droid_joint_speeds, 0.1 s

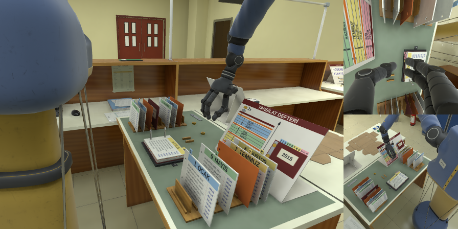R joints 48 112 -90 117 -51 16 -12, 231 -682 1013, -8 34 -94, -26 90 35, 19, tips 0 -22 177, 15 20 178, -15 20 178. Torso joints 923. Base. Camera -664 -379 1333, 94 -12 -33, -12 -99 3

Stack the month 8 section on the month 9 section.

[-0.09, 0.36, -0.20, 0.08, 0.31, -0.27, -0.28, 0.87, 0.000, 0.000, 0.000, 0.000, 0.000, 0.000, 0.000, 0.000, 0.000, 0.000, 0.000, 0.000, 0.00]
